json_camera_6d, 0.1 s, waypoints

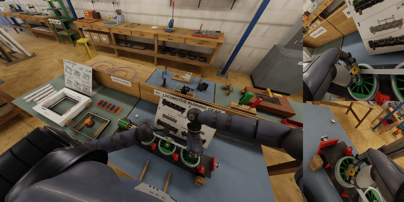R 233 277 571, 1 67 75, 6 74 -66, 17, tips 15 29 124, 24 61 125, 6 60 125, -10 43 56, -22 42 51. L -21 190 652, -1 67 74, 6 74 -67, 17, tips 15 -31 124, 24 -64 125, 6 -63 125, -10 -40 62, -21 -39 56. Base. Camera 771, 0 -67 -74
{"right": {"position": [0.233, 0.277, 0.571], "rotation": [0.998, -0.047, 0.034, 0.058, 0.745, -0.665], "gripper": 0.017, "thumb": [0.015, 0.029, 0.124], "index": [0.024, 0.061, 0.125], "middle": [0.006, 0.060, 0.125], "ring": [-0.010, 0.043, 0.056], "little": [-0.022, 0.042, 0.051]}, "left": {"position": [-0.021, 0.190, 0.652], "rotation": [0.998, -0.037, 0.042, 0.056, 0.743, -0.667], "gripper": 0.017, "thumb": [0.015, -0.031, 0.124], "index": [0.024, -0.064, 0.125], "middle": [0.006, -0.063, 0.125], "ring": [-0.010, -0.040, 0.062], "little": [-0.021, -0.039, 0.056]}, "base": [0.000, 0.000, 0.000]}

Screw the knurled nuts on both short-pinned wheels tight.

{"right": {"position": [0.233, 0.277, 0.570], "rotation": [0.824, 0.420, -0.380, -0.566, 0.616, -0.548], "gripper": 0.002, "thumb": [0.019, 0.049, 0.117], "index": [0.022, 0.050, 0.121], "middle": [0.006, 0.052, 0.122], "ring": [-0.011, 0.043, 0.055], "little": [-0.022, 0.042, 0.051]}, "left": {"position": [-0.021, 0.188, 0.654], "rotation": [0.826, 0.423, -0.373, -0.564, 0.612, -0.555], "gripper": 0.003, "thumb": [0.017, -0.050, 0.118], "index": [0.023, -0.055, 0.123], "middle": [0.006, -0.054, 0.122], "ring": [-0.010, -0.040, 0.058], "little": [-0.021, -0.040, 0.053]}, "base": [0.000, 0.000, -0.001]}
